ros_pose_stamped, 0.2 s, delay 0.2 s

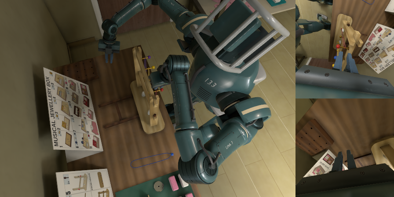R 459 -380 145, 24 19 -95, -93 32 -17, 14. L 299 -18 373, 17 -26 -95, 98 3 17, 14. Base. Camera 455 363 1097, -12 -42 -90, -95 31 -2
right_pose: {position: {x: 0.4593, y: -0.3803, z: 0.1454}, orientation: {x: -0.584, y: 0.797, z: 0.007, w: 0.155}}
right_gripper: {position: 0.0140}
left_pose: {position: {x: 0.2987, y: -0.0175, z: 0.3731}, orientation: {x: 0.696, y: 0.701, z: -0.031, w: 0.154}}
left_gripper: {position: 0.0140}
base: {forward: 0.0000, left: 0.0000, turn_left: 0.000}

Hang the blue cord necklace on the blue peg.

right_pose: {position: {x: 0.4595, y: -0.3803, z: 0.1459}, orientation: {x: -0.584, y: 0.797, z: 0.007, w: 0.155}}
left_pose: {position: {x: 0.3730, y: -0.0172, z: 0.3817}, orientation: {x: 0.707, y: 0.699, z: -0.020, w: 0.107}}
base: {forward: -0.0001, left: 0.0000, turn_left: 0.000}
